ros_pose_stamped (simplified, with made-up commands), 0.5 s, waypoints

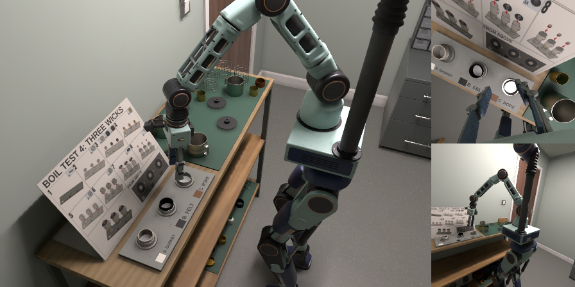R 415 319 111, 5 6 -100, 68 -74 -1, 64. Base. Camera -32 1083 1004, 28 -69 -67, -93 -38 0
pose: {position: {x: 0.4145, y: 0.3186, z: 0.1113}, orientation: {x: -0.931, y: -0.363, z: -0.035, w: 0.019}}
gripper: {position: 0.0636}
base: {forward: 0.0000, left: 0.0000, turn_left: 0.000}

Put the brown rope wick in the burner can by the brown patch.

pose: {position: {x: 0.4214, y: 0.1305, z: 0.1146}, orientation: {x: -0.984, y: -0.175, z: -0.036, w: 0.010}}
base: {forward: 0.0000, left: 0.0001, turn_left: 0.000}
